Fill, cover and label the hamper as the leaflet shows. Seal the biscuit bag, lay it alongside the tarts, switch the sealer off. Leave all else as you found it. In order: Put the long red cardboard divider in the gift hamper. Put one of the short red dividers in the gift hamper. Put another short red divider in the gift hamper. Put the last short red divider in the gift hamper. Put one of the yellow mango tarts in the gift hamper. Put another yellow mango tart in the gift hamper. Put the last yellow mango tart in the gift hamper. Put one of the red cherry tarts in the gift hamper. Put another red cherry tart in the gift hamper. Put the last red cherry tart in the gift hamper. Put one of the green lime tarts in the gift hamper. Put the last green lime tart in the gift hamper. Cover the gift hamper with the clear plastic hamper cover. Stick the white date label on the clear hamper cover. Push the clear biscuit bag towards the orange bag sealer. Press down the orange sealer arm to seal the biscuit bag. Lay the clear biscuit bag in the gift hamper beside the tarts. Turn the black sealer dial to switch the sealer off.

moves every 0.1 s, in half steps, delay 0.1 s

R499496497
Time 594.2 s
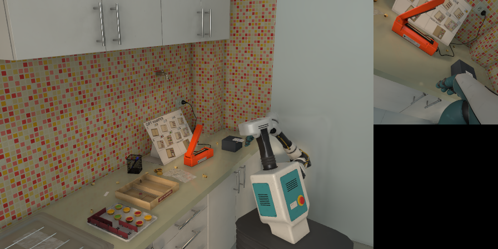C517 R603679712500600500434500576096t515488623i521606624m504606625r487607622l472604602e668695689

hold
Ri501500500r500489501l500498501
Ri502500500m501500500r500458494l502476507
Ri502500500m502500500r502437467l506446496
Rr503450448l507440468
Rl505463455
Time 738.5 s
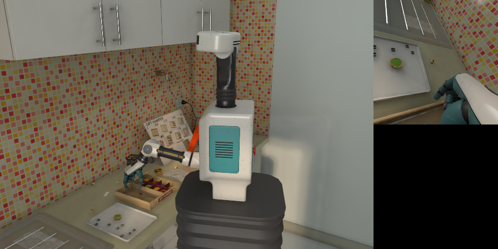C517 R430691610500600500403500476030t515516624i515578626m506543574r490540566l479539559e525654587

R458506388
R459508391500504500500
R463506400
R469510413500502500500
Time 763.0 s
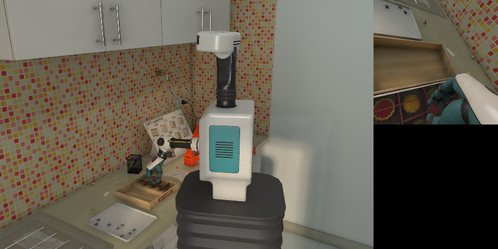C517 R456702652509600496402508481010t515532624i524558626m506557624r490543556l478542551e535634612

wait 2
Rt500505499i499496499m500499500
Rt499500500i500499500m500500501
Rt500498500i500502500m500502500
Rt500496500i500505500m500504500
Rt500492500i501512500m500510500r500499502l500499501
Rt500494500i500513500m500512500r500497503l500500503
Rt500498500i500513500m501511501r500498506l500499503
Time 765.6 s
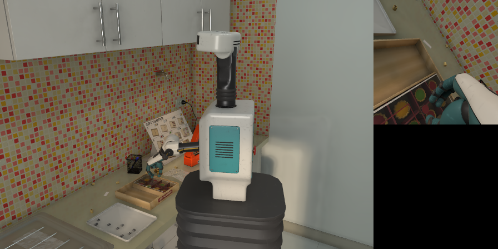C517 R458693651502598518403498522023t515528624i524566626m506566625r490540566l479539559e557632610

R538482477522534529500
R542486476519530530500
R546490476517526529500
R551492480515524531500
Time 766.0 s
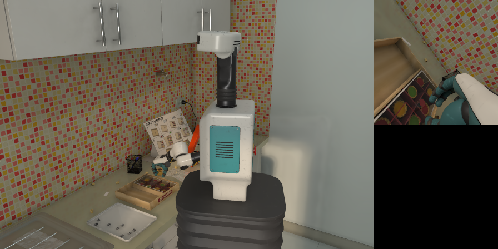C517 R465689647489594533413475542024t515527624i524566626m506566625r490540566l479540559e570629607

R554496485515522531500
R556500490514518532500
R555502494514514534500
R556500498513512536500
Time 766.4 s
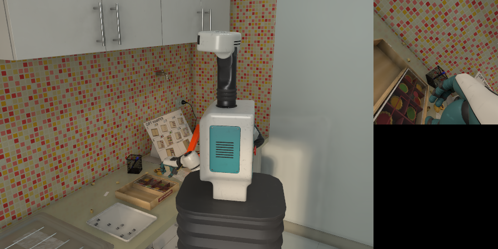C517 R475688644474586545427452549024t515527624i524566626m506566625r490540566l479540559e578623606

R558498499512508540500
R558494499511502542500
R549492500510496539500
R534492499506494532500
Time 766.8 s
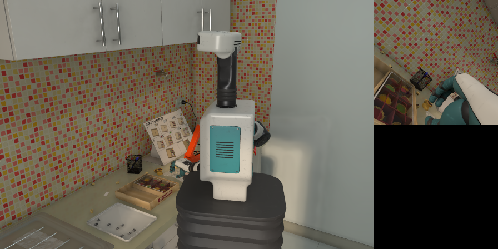C517 R486687644454572552445431547024t515527624i524566626m506566625r490540566l479540559e583620605

R520494498502494520500
hold
hold
hold
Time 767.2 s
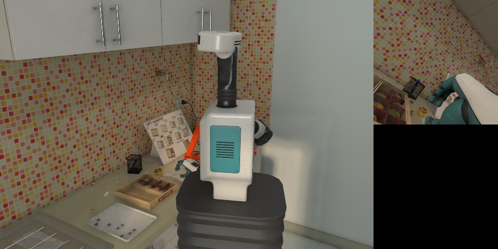C517 R490687644444565552452424544024t515527624i524566626m506566625r490540566l479540559e584619605

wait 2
R496498499
hold
R496498501502502501500
hold
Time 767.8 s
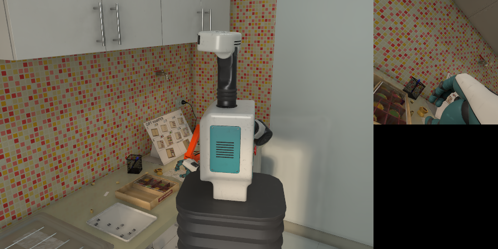C517 R490687644444565552452424544024t515527624i524566626m506566625r490540566l479540559e584620604

hold
hold
hold
B499498500
B498497500
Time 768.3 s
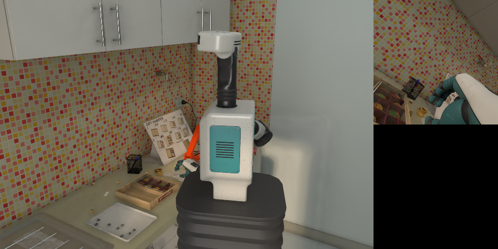C517 R490687645445564553453424544024t515527624i524566626m506566625r490540566l479540559e584620604

B496495501
B495493501
B494491501
B492489501
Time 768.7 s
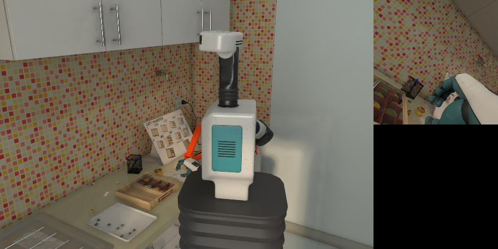C517 R492687647445564553453424544024t515527624i524566626m506566625r490540566l479540559e586620607

B491488502
B490486502
B489485502
B488483502
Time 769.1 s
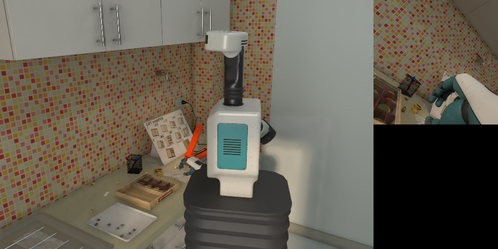C517 R496687651444564552453424544024t515527624i524566626m506566625r490540566l479540559e591620612

B487481502
B486480503
B484478503
B483477503
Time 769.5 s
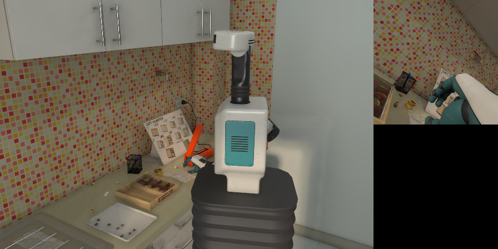C517 R503687658444565552452424543024t515527624i524566626m506566625r490540566l479540559e597620619

B482475503
B482474503
B481473503
B480471504
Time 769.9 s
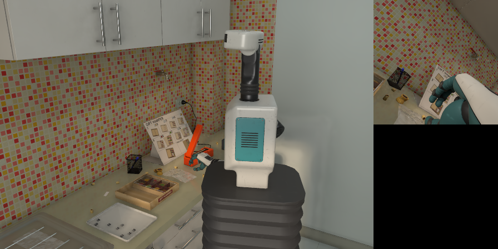C517 R511687667443564551452424543024t515527624i524566626m506566625r490540566l479540559e606620629

B479471504
B478469504
B478469504
B477467504
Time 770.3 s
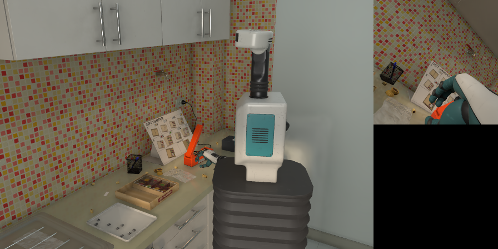C517 R520687677443564551451424542024t515527624i524566626m506566625r490540566l479540559e616620640

B476467504
B476466505
B475465505
B475465504
